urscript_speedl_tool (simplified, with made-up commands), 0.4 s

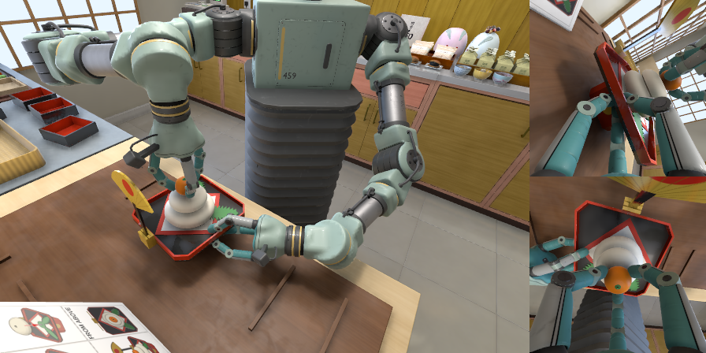R -142 351 396, 0 100 -1, -54 0 84, 33, tips 0 -24 145, 21 13 146, -22 13 145. L -81 441 347, -98 12 17, -12 -99 3, 0, tips 0 12 145, 4 -3 147, -5 -3 146. Base. Camera 515, 3 63 78, 100 -5 0

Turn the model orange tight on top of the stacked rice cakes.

right: speedl(in_tool([0.001, 0.001, 0.001, 0.00, 0.00, 1.62]), a=5)
right: rq_move(222)
right: set_thumb([0.000, 0.000, 0.000])
right: set_index([0.000, 0.000, 0.000])
right: set_middle([0.000, 0.000, 0.000])
left: speedl(in_tool([-0.013, -0.001, -0.007, 0.01, 0.17, -0.02]), a=5)
left: rq_move(185)
left: set_thumb([0.000, 0.000, 0.000])
left: set_index([0.000, 0.000, 0.000])
left: set_middle([0.000, 0.000, 0.000])
set_base([0.000, 0.000, 0.000])
